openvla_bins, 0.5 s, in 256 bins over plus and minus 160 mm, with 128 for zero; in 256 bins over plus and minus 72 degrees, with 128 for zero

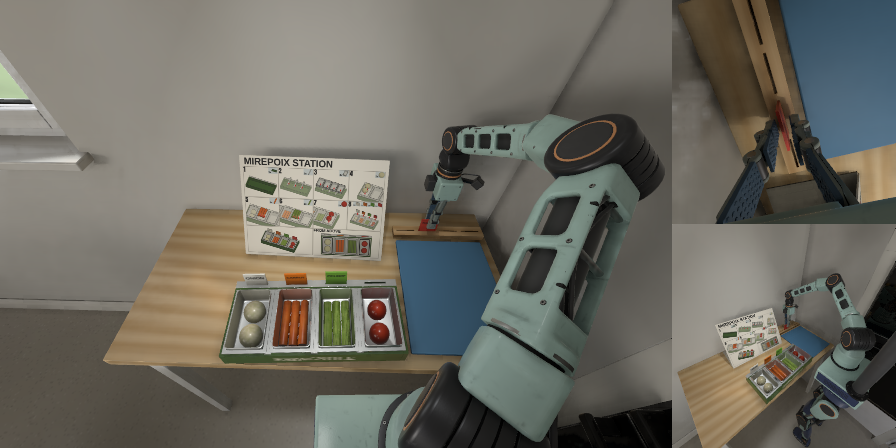R 299 -13 887, -1 68 73, -3 73 -68, 19. Base. Camera 1579, 0 -67 -74

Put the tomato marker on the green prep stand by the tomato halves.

128 129 129 128 128 128 0 128 128 128
